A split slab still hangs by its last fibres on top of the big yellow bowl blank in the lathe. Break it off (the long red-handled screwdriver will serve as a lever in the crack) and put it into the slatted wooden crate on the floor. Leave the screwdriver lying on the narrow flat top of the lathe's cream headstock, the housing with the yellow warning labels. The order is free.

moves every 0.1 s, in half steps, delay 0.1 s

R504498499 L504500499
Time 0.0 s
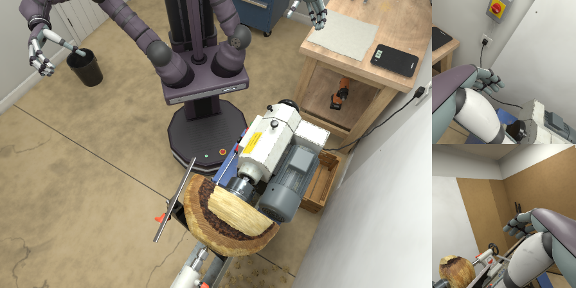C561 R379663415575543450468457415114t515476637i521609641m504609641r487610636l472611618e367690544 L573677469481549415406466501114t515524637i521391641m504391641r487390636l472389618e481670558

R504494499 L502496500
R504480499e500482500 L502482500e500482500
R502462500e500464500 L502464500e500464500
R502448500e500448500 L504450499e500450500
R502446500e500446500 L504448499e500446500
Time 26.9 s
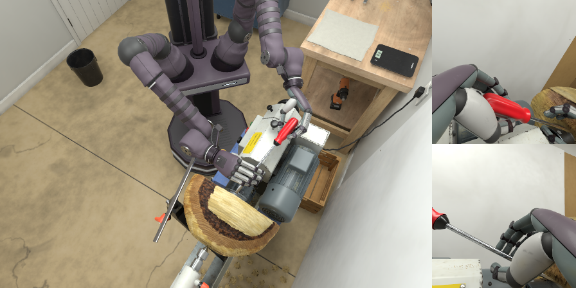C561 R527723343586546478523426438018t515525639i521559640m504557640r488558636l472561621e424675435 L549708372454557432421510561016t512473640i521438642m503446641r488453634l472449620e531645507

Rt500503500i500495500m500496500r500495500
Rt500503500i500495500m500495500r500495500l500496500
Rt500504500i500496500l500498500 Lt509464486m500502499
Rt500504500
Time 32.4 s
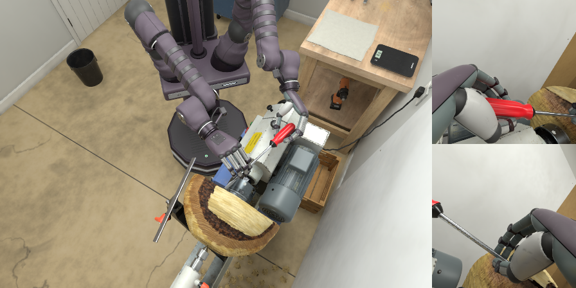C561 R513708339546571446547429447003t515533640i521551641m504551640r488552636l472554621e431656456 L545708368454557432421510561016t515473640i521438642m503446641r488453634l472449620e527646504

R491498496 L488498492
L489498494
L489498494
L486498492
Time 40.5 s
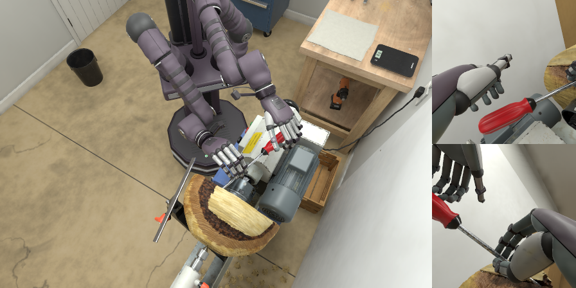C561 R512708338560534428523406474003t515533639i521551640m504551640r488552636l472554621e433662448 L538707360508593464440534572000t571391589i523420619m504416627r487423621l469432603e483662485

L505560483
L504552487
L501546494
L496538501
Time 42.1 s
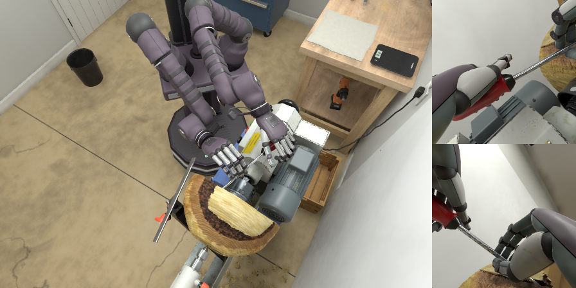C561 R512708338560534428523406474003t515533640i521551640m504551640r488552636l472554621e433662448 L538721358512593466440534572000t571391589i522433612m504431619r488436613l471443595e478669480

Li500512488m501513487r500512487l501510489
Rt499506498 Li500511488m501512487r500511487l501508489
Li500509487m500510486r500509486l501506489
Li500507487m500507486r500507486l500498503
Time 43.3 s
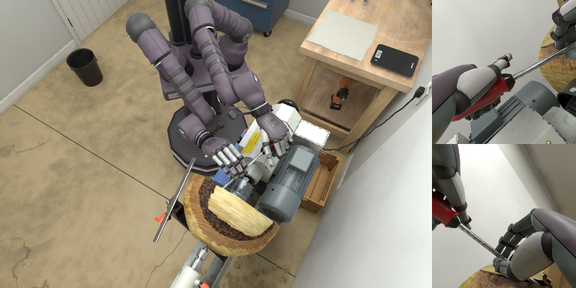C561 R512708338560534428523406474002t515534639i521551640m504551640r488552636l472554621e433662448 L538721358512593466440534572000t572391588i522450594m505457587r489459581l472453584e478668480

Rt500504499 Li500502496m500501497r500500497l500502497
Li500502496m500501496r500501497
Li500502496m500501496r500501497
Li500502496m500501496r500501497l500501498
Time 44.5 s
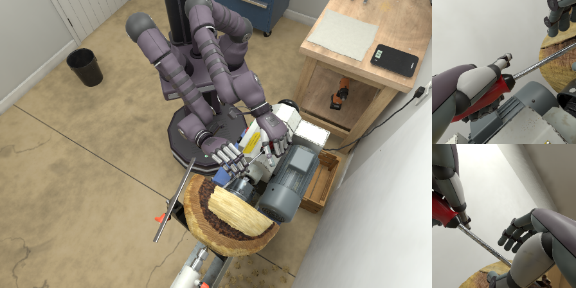C561 R512708338560534428523406474057t515502639i521576641m504574640r488575636l473577621e432662448 L538721358511593465440534572000t572391588i521458589m505462582r489463578l472457579e478668480

Rt500503501 Li500501496m500500496r500500497
R494494511r500503500 Li500501496m500500496r500500497
R481486528l500501500 Li500501496m500500496r500500497l500501498
R464474533496502501500 Li500501496
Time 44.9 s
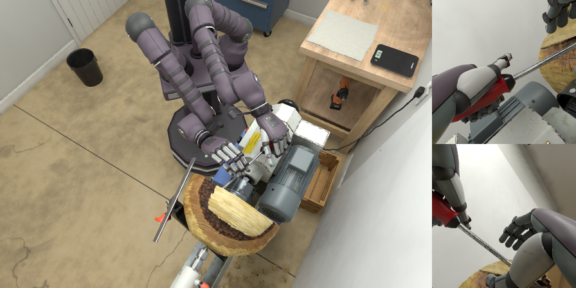C561 R511707339560534428523406474058t515505640i521579640m504578640r488579636l473581620e431661449 L538721357511593465440535572000t572391588i521459587m505463581r489464577l472458579e478668480

R448466526493506503500 Li500501496m500500496r500500497
R438460506489512506500 Li500501496m500500496r500500497
R435458488485516509500 Li500501496l500501498
R435456478483516509500 Li500501496m500500496r500500497
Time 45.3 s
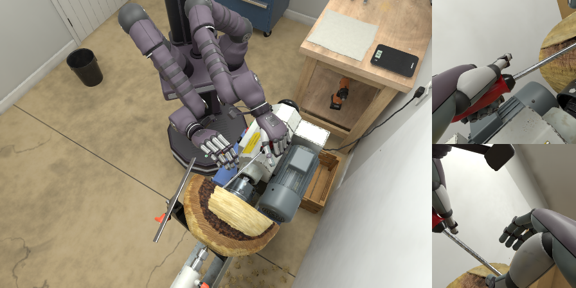C561 R501701341555532423524405478058t515505640i521579640m504578640r488579636l473582620e426657455 L538721358511593464440535572000t572391588i521461586m505464580r489464576l472459578e478668480

R438458473483516509500 Li500501496m500500496
R442460474485516509500 Lm500500495r500500497
R453468480487514509500 Li500501496r500500497
R469476488491510506500 Ll500501498
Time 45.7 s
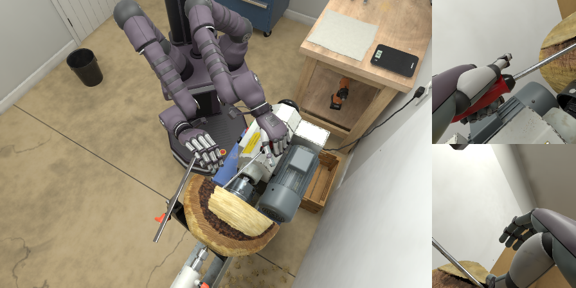C561 R490694336546527415527405484058t515505640i521579640m504578640r488579636l473582620e423656457 L538721358511593464440535572000t572390588i521463584m505465579r489465575l472459577e478668480

Li500501496m500500495r500500497
R496492499
Li501501496r500500497
Lm500500495r500500497
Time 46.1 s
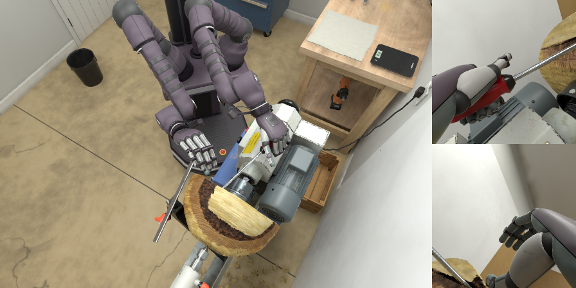C561 R487693335543526414528405486058t515505640i521579640m504578640r488579636l473582620e422656457 L537721357511593464440535572000t572390588i521465583m505466577r489466574l472461577e478668480

Li500501496
Li500501496r500500496l500500498
Lm500500495
Li500501496
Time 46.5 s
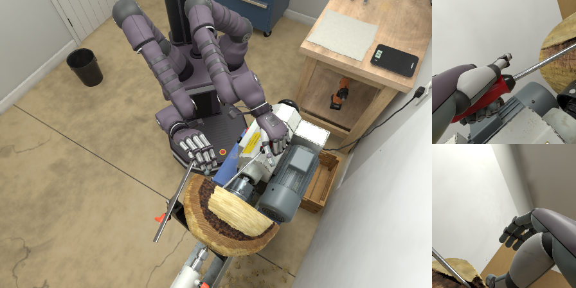C561 R487693335543526414528405486058t515505640i521579640m504578640r488579636l473582620e422656457 L537721357511593464440535572000t572390588i521467580m505467576r489467573l472461576e478668480

R505498505 Lr500500496l500500498
Li500501496m500500495
Li500501496l500500498
Ll500500498
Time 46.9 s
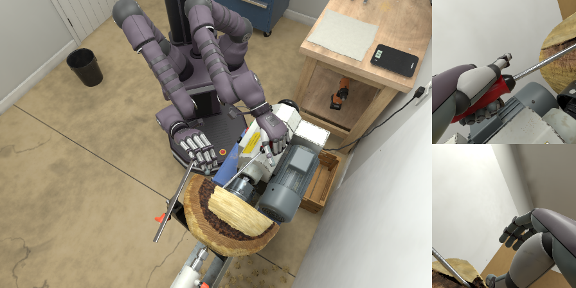C561 R488693335543526414528405486058t515505640i521579640m504578640r488579636l473582620e423656457 L537721357511593464439535572000t572390588i521469578m505469574r489468572l472462576e478668480

Li500500496m500499495r500500496
Li500500496l500500498
L503498504m500499495
L507486503511502492500i500500496m500499495r500500496l500500498
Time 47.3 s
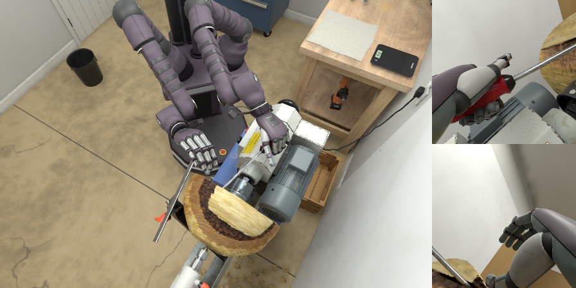C561 R488693335543526414528405486058t515505640i521579640m504578640r488579636l473582620e423656457 L537721357511593464439535571000t572390588i521470576m505470573r489469570l473462575e478668480

L508472500514504487500
L510462498517504482500i500500496m500499495l500500498
L510456498519506480500r500500496l500500498
L509454496519506480500i501500496m500499495
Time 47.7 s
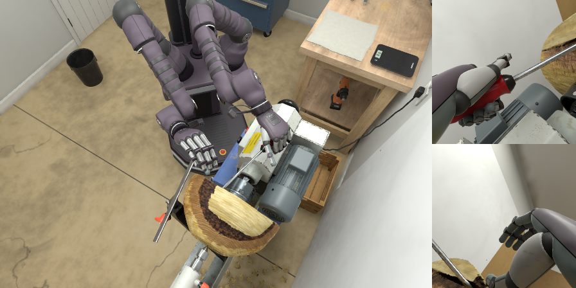C561 R488693335543526414528405486058t515505640i521579640m504578640r488579636l473582620e423656457 L539716357516594469443535575000t572390587i521470575m505470572r489470569l473463575e480668479

L509454496519506480500l500500498
L507454495519504482500i500500496m500499495r499499496l500500498
L505452495521504482500i500500496
L505452493521504480500i500500496l500500498
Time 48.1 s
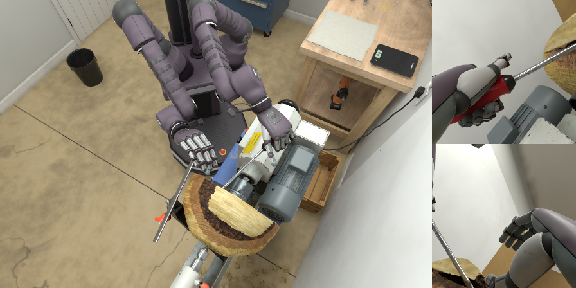C561 R488693335543526414528405486058t515505640i521579640m504578640r488579636l473582620e422656457 L540709356523594476448533579000t571390587i521471574m505471571r489471567l473464574e483667478

L503446493519506480500i500500496m500499495r500499496
L500448492519506480500i500500496
L498448490519506482500m500499495
L498452488519504482500r500499496
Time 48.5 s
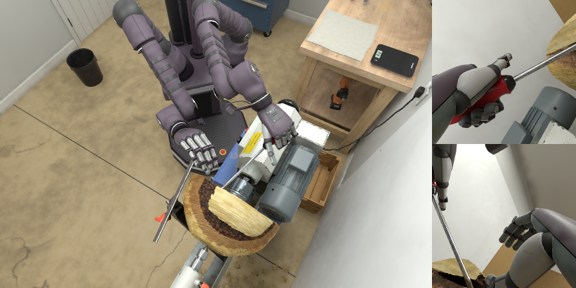C561 R488692335543526414528405486058t515505640i521579640m504578640r488579636l473582620e422656457 L541701355532593482454532583000t572391588i521472573m505472567r489472566l473464575e486667475

L496456489517502484500m500499496
L495468493m500499496
L491488494509500494500i501499495m500499496r500499497
hold
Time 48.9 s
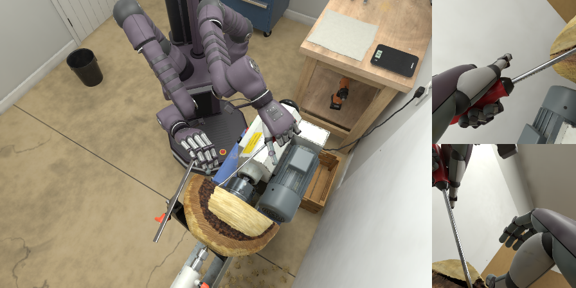C561 R488693335543526414528405486058t515505640i521579640m504578640r488579636l473582620e423656457 L542695354538592488458529586000t572391588i521474571m505472562r489472563l473464574e490668472

Lm500499496r500499497l500500498
Li500499495m500499496r500499497
Lr500499497l500500498
L490512502498496500500m500499496r500499497
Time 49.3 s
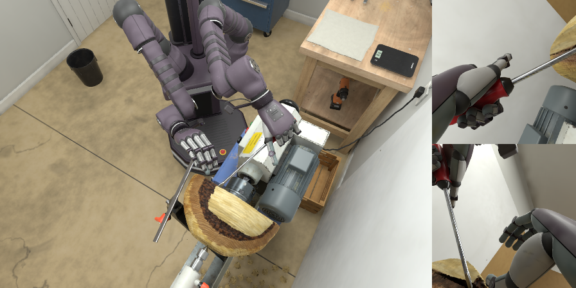C561 R488693335543526414528405486058t515505640i521579640m504578640r488579636l473582620e423656457 L542695354538592488457528586000t572391588i520475569m505473560r489473560l473465573e490668472

L490526510493494507500i501499495r500499497l500500498
L491542516488490512500r500499497
L490552522485488515500r500499497
L490558524483486516500r500499497l500500498
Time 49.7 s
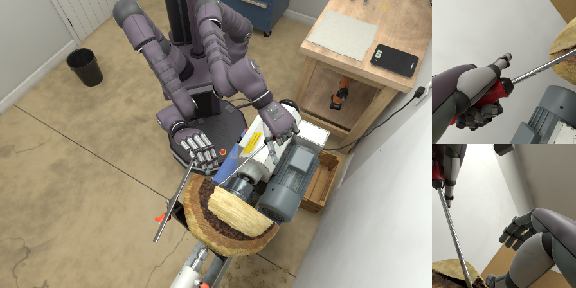C561 R488693335543526414528405486058t515505640i521579640m504578640r488579636l473582620e423656457 L542701356532593483452531582000t572391588i521476568m505473558r489473559l473465572e487667475

L490558524481486518500
L492558524481486518500r500499497
L495558525483484518500l500500498
L497556525483484518500r500499497
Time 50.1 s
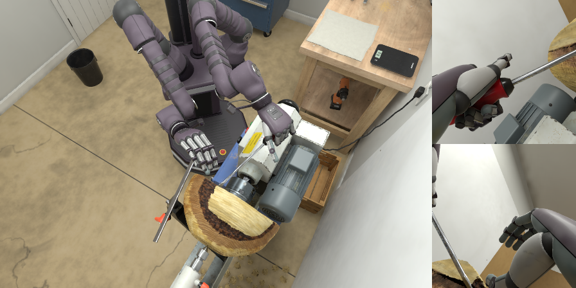C561 R488693335543526414528405486058t515505640i521579640m504578640r488579636l473582620e422656457 L541710359522594474443534575000t572391588i521476567m505473558r489474558l473466571e480667480

L500556520483484518500
R501498504 L503556516483484518500l500500498
L500556508483486518500r500499497
L493550497487488515500
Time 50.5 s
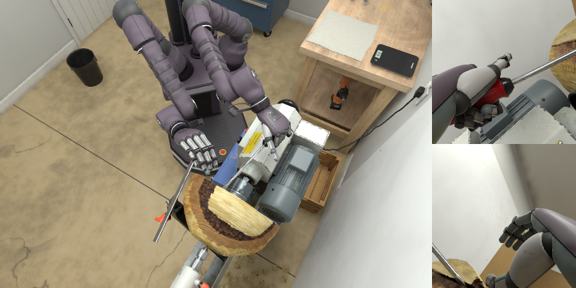C561 R488693335544526414528405486058t515505640i521579640m504578640r488579636l473582620e422656457 L540720361514593465433535566000t572391588i521476567m505473558r489474557l473466570e475670481

L485536485492492510500l500500498
L482520481r500499497
L485508487
Ll500500498
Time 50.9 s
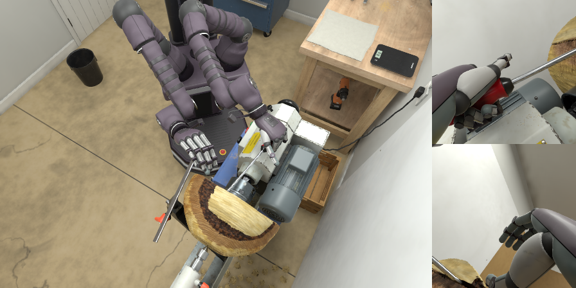C561 R488693335543526414528405486058t515505640i521579640m504578640r488579636l473582620e422656457 L538725358511592462429534562000t572390588i521476567m505473557r489474556l473467570e472674478

hold
R502498502 L498500502502500498500r500499497
Ll500500498
hold
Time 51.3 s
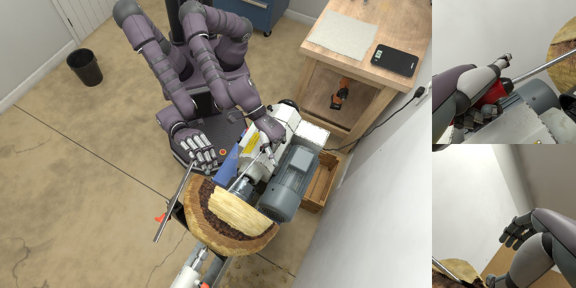C561 R488693335543526414528405486058t515505640i521579640m504578640r488579636l473582620e423656457 L537725358511592461429534561000t572390588i521476567m505473557r489474556l473467569e472674478

L500498502
L498498498
L493498495
L490498492
R498498502 L486498489
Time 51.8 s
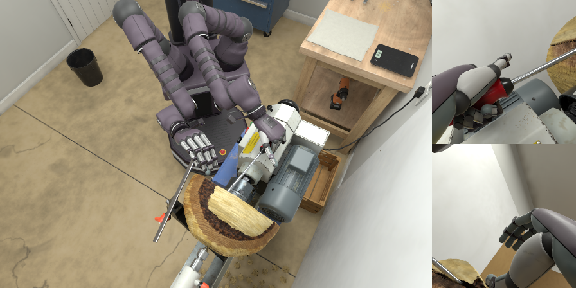C561 R488693335544526414528405486058t515505640i521579640m504578640r488579636l473582620e423656457 L537725358510591461429534561000t572390588i521476567m505474557r489474556l473468569e472675478

L485498487l500500498
L481498485r500499497
L479496484
R498500500 L479496484504498497500
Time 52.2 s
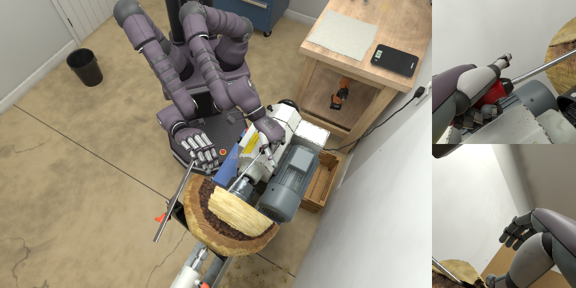C561 R488692335543526414528405486058t515505640i521579640m504578640r488579636l473582620e423656457 L537725357510591460429534561000t571390588i521476567m505474557r489474555l473468569e472675477

L476496480
R496498501 L498498500502500498500r500499497
L496496503504500497500
Ll500500498
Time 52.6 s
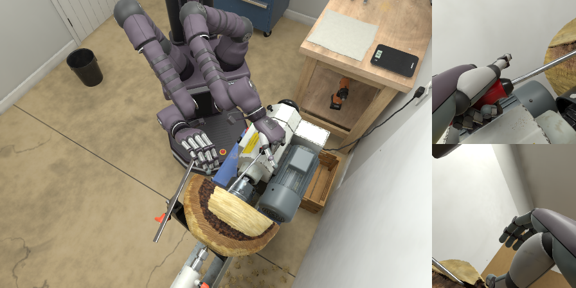C561 R488693335543526414528405486058t515505640i521579640m504578640r488579636l473582620e423656457 L536726356508591459429534562000t571390588i521476567m505474557r489474555l474468568e473674478

hold
R501498504
L496496499
L496492499505498495500
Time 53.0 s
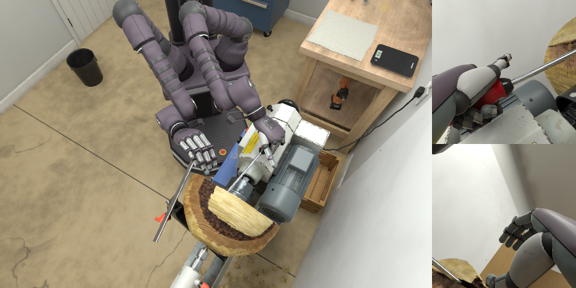C561 R488693335543526414528405486058t515505640i521579640m504578640r488579636l473582620e422656457 L536726357509591460429534561000t571390588i521476567m505474557r489474555l474468568e472674478

L495484497509500492500
L497472494512500488500
L498466492514502487500
L498462492515502485500
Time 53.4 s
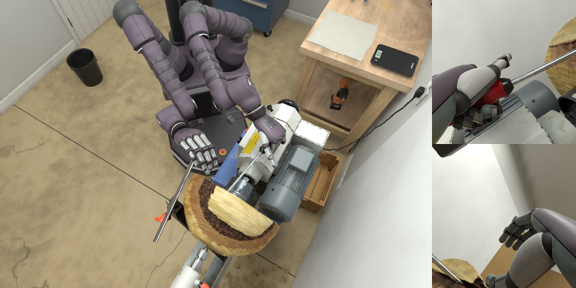C561 R488693335544526414528405486058t515505640i521579640m504578640r488579636l473582620e423656457 L537723357513592463431535563000t571390588i521476567m505474557r489474555l474468568e473674477

L498462490516502487500
R498498502 L498460490517502484500
L496458489517502484500
L494458489517502484500
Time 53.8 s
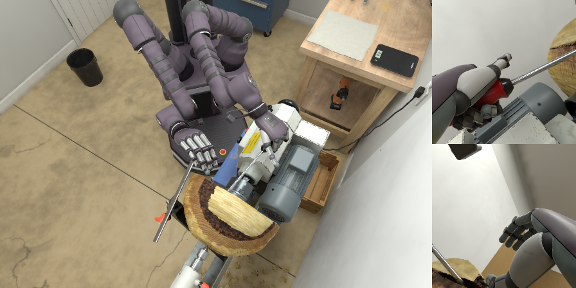C561 R488693335543526414528405486058t515505640i521579640m504578640r488579636l473582620e422656457 L539718356518593469434535567000t571390588i521476567m505474557r489474555l474468568e476673477

L491458487517502484500
L491458485517502484500
L489456484519502484500
L487456484519502484500
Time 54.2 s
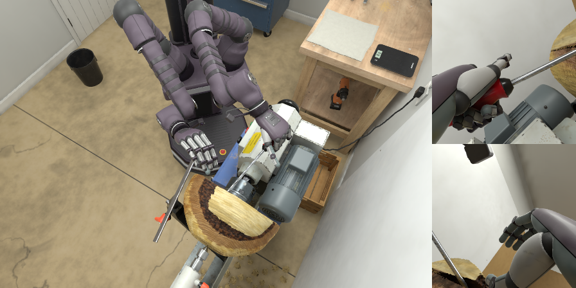C561 R488693335543526414528405486058t515505640i521579640m504578640r488579636l473582620e422656457 L540712355523594474438535570000t571390588i521476567m505474557r489474555l474468568e478672475

L484454483519502484500
L484456483519500484500
L484456483519502484500r500499497
L485462485520500486500
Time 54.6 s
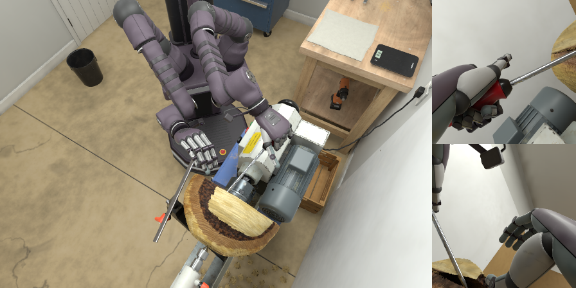C561 R488692335543526414528405486058t515505640i521579640m504578640r488579636l473582620e422656457 L540706354529594480442534574000t571391588i521477567m505474557r489474554l473469568e482672473

L488478488514500489500l500500498
L486488490
hold
hold
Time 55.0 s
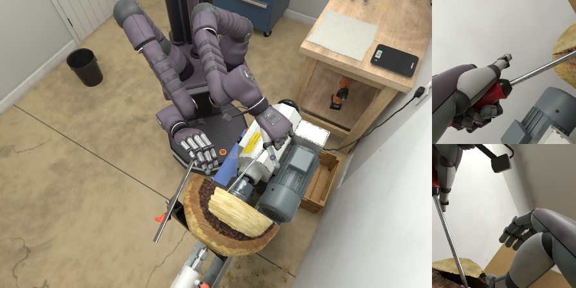C561 R488693335543526414528405486058t515505640i521579640m504578640r488579636l473582620e423656457 L540703353532593484444532576000t571391588i521477567m505474557r489474554l473469568e484672471

L485500495504498497500
L485516499496496503500
L484534501489496508500
L485550505484494511500
L485560505480494514500
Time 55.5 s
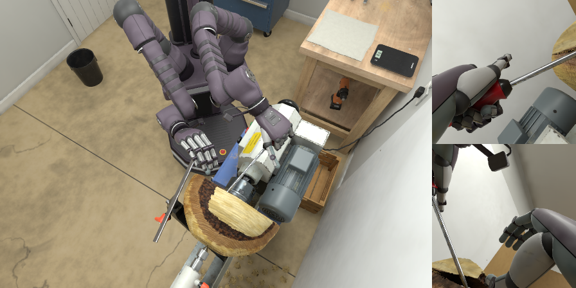C561 R488693335543526414528405486058t515505640i521579640m504578640r488579636l473582620e422656457 L540707354528594479442534574000t571391588i521477567m505474557r489474554l474469568e481672473

L484562503480492514500
L493558505480488514500
R501496504 L494548501484484511500
R503496506 L495538497489480508500
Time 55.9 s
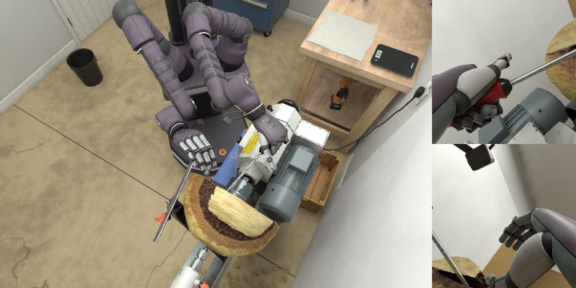C561 R487693335543526414528405486058t515505640i521579640m504578640r488579636l473582620e422656457 L537717353519593468436537567000t571390588i521476567m505474557r489474554l474469568e474676475

L496526489494480503500
R503498504 L495518483496480503500
R500498502 L494512479500482500500
L496508478502482500500
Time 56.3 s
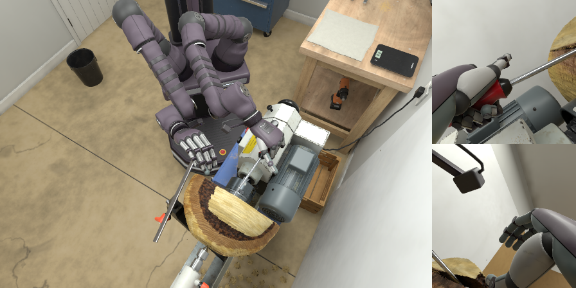C561 R488693335544526414528405486058t515505640i521579640m504578640r488579636l473582620e422656457 L536722350520592466427537557000t571390588i521476567m505474557r489474554l474469568e471683470

L499504486
hold
hold
R502500502 L500498500504496497500
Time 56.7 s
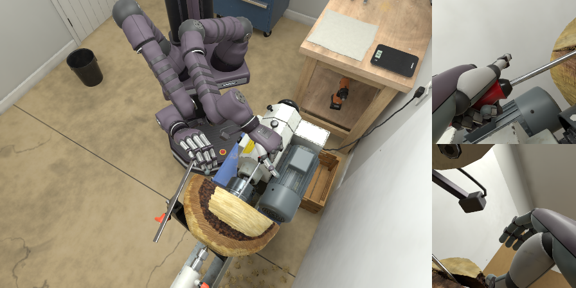C561 R488692335544526414528405486058t515505640i521579640m504578640r488579636l473582620e422656457 L536723348522592466424538553000t571390588i521477566m505474556r489474554l474469568e471686468

L500498500
hold
hold
L502490498507498497500
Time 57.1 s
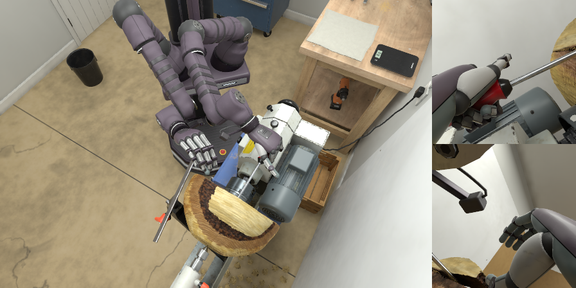C561 R488693335543526414528405486058t515505640i521579640m504578640r488579636l473582620e423656457 L536723348522591466424538553000t571390588i521477566m505474556r489474554l474469568e470686468

L505482495511500496500
L507476493515502493500
L507472493517502493500
L505466493517502491500
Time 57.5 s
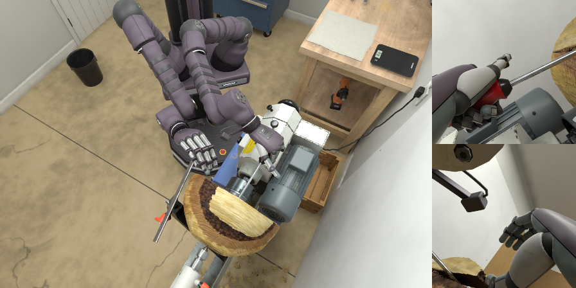C561 R488693335543526414528405486058t515505640i521579640m504578640r488579636l473582620e423656457 L537722348523592469426538556000t570390588i521477566m505474556r489474554l474469568e473685467

L502462491517502491500
L502458491519502490500
L502456489520502490500
L500452488522502490500
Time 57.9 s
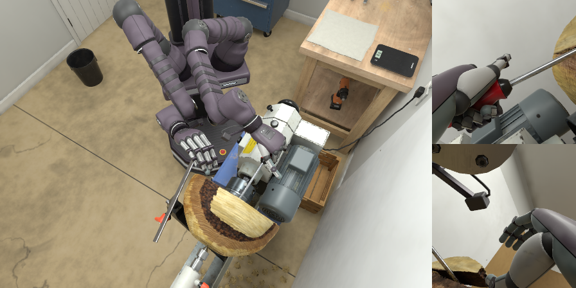C561 R488693335543526414528405486058t515505640i521579640m504578640r488579636l473582620e422656457 L539719347526593473428538558000t570390588i521477566m505474557r489474554l474469569e475684466

L498448488522504488500
R498498502 L495442487522504488500
L496456491525502491500
hold
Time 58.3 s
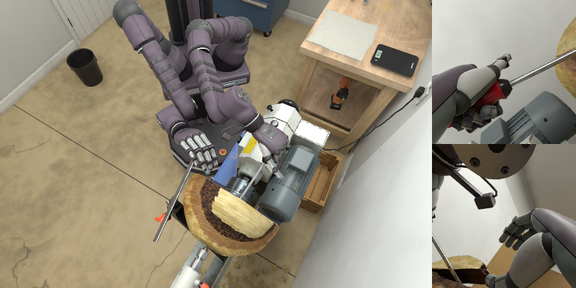C561 R488693335543526414528405486058t515505640i521579640m504578640r488579636l473582620e422656457 L540714346530593478431537562000t570390588i521477566m505474556r489474554l474469569e479683464

hold
L493472493
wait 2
R499496494504494501500 L487470496511500494500
R495494487509488502500 L483466497510500490500
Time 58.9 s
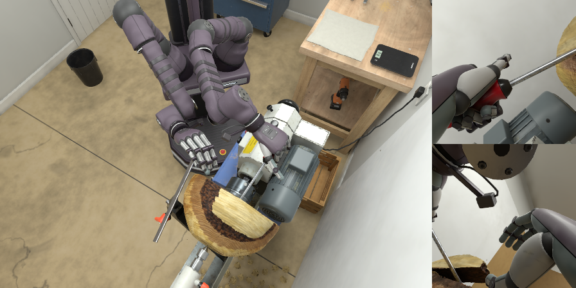C561 R488693335544526414528405486058t515505640i521579640m504578640r488579636l473582620e422656457 L540714346531593479431537563000t570390588i521477566m505474556r489474554l474470569e479683464

R492492479513484502500 L479464498510500488500
R490490480513482502500 L475460499510500486500
R492490477515482501500 L476458501510500486500
R493492477515482503500 L477462498510502486500r500498497l500499497
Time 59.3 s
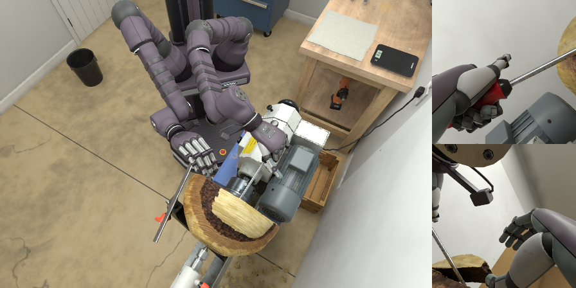C561 R487692332551532420531407482058t515505640i521579640m504578640r488579636l473582620e420657455 L539712347535591478433541562000t570390588i521477566m505474556r489474554l474470569e476684465

R495492474515482503500 L479464496510502486500
R493492477513482504500 L479464496510502486500l500499497
R494492479513484502500 L477464496510502486500
R493494483511486502500 L473462497510502486500r500499497
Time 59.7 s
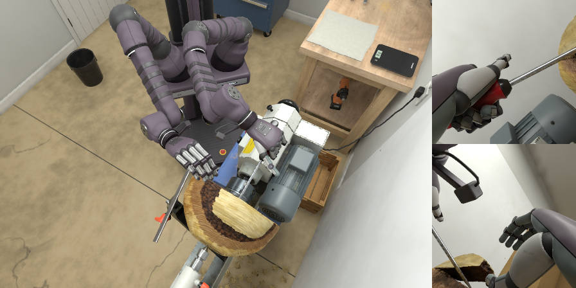C561 R487691327558541430535409477058t515505640i521579640m504578640r488579636l473582620e419659452 L538710348540589477435545561000t570390588i521477566m505474556r489474553l474471568e473686466

R494494491 Ll500499497
L483470495
Lr500498497l500499497
hold
